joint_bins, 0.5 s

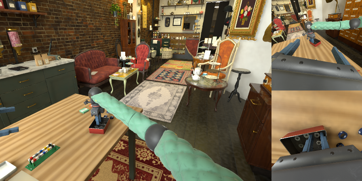R joints 69 4 -54 46 -129 98 -35, 1021 -2 22, 0 0 -100, 93 -37 0, 24. L joints 28 57 -15 110 118 -49 115, 765 327 266, 44 -88 -16, -87 -37 -33, 110. Torso joints 605. Camera 146 -27 605, 89 -24 -39, -26 -96 0

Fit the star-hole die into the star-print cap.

128 128 127 127 128 127 127 56 128 128 128 128 128 128 128 255 128
